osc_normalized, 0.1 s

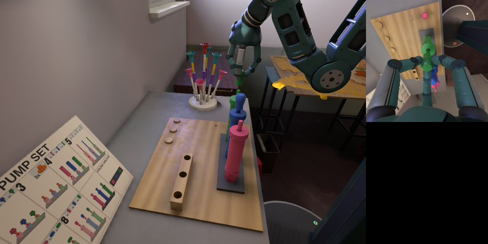R 394 55 311, 0 0 -100, -94 35 0, 22, tips 0 -19 152, 17 10 152, -17 10 152. Base. Camera 218 687 549, 45 -69 -56, -85 -53 -2

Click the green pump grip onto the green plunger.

[-0.003, -0.001, -0.011, 0.000, 0.000, 0.000, 0.91, 0.000, -0.012, 0.012, 0.012, 0.009, 0.015, -0.012, 0.006, 0.019, 0.000, 0.000, 0.000]
